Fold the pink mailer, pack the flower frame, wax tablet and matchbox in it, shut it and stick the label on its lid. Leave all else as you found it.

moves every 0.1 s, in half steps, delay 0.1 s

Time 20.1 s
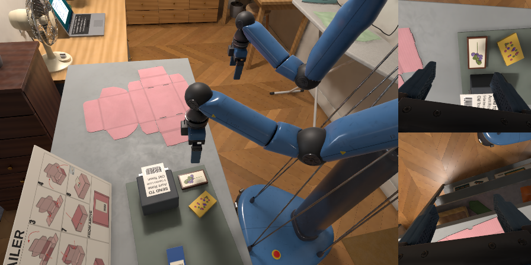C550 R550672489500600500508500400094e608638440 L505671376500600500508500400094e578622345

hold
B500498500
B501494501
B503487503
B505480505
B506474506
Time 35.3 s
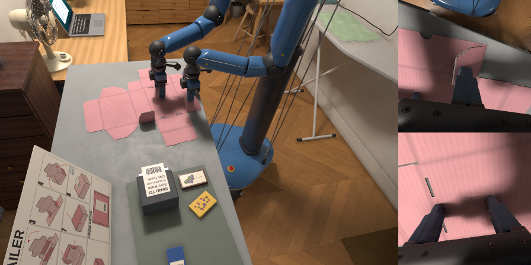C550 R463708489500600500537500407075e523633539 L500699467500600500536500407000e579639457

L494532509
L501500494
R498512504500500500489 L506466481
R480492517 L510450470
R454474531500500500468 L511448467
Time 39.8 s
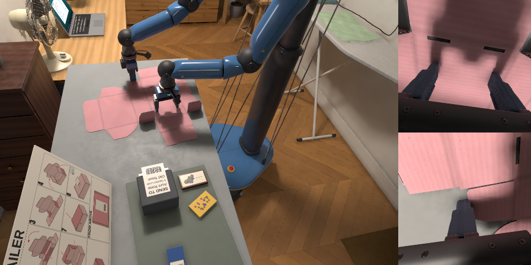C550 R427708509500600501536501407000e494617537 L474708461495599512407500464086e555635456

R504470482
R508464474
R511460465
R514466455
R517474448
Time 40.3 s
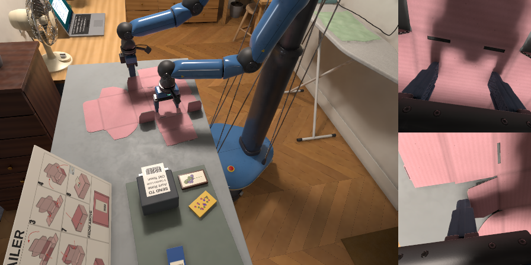C550 R429698505499600501537502407000e499621537 L474708461495599512407500464086e554635456

R519486441
R521498440
R519510444
R516512447
R514522451
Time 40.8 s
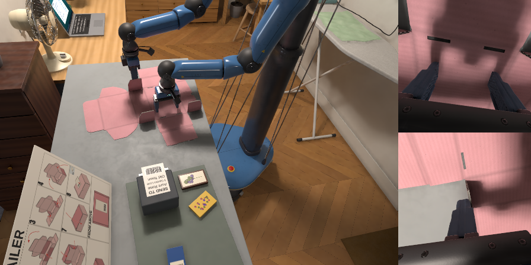C550 R435693491500600501537501407000e501621531 L474708461495599512407500464086e555635456

R513530453
R511536457
R509540461
R506542474
R499536488
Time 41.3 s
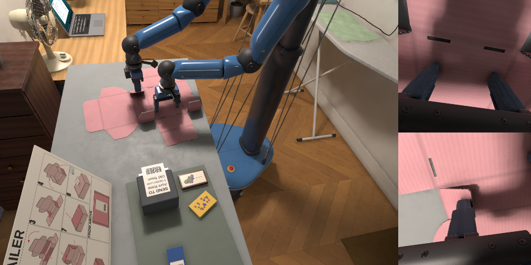C550 R439701479500600501537501407000e499615523 L474708461495599512407500464086e555635456

R494502505
R487468519
R485458533
R481462541
R474472553
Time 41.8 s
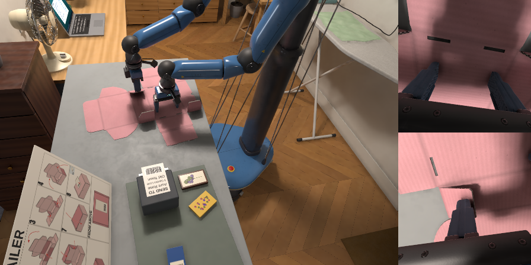C550 R438699482500600500537500407000e500617526 L474708461495599512407500464086e555635456

R469482567
R469496570
R477506566
R515514561
R554518554500500500500
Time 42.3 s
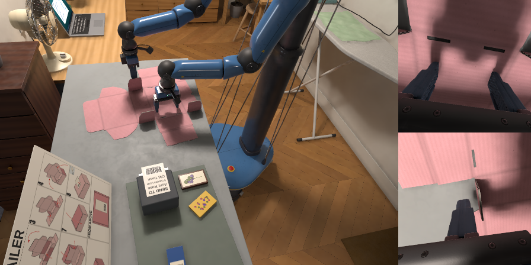C550 R432695499500600500537500407000e501622535 L474708461495599512407500464086e555635456

R575520552
R578522552
R576522554
R575522552
R575522552
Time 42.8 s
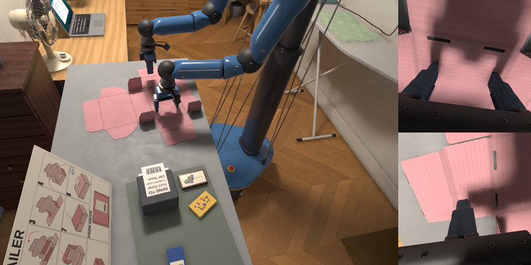C550 R451699515499600500537500407000e523635548 L474708461495599512407500464086e554635456

R575522552
R575522552
R567520548
R540512528
R511506509
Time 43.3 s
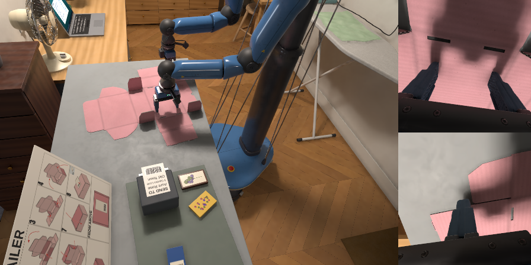C550 R473704530499600500537500407000e546639559 L474708461495599512407500464086e554635456

hold
R493502497
hold
hold
R498520494
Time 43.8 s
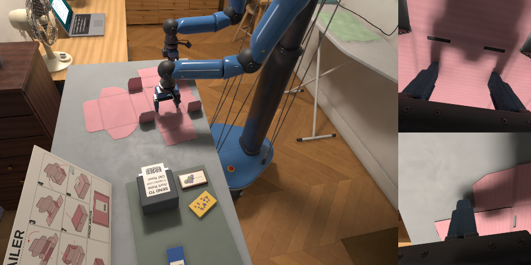C550 R475705531500600500537500407000e548639560 L474708461495599512407500464086e555635456

R501534487
R503526483
R501510482
R501496484
R501486487
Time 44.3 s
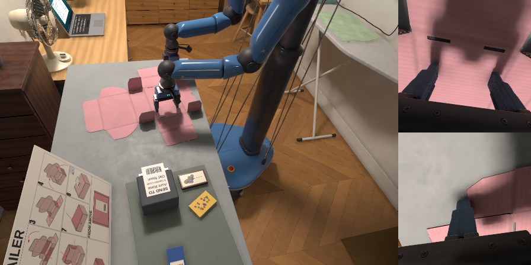C550 R476709529500600501537501407000e547639560 L474708461495599512407500464086e554635456

R501476484
R502468479
R504460472
R509458464
R512464455
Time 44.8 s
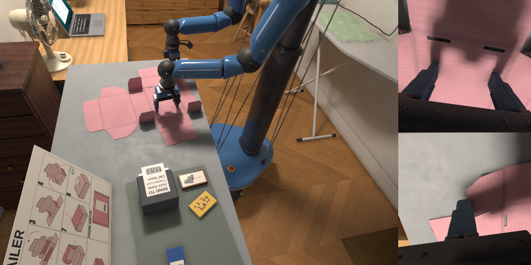C550 R477701527499600502537502407000e548639560 L474708461495599511407500464086e554635456

R516474447
R518486440
R517492441
R514498445
R514508448
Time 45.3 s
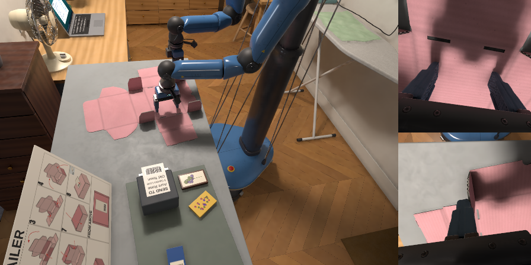C550 R482693513500600501537501407000e546639559 L474708461495599512407500464086e555635456

R514520451
R513530453
R514538458
R510540463
R504540475
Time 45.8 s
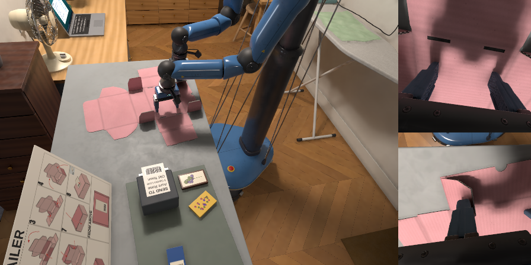C550 R487699500500600501537501407000e544639556 L474708461495599512407500464086e555635456

R499534488
R494502505
R490466520
R484456532
R481462541
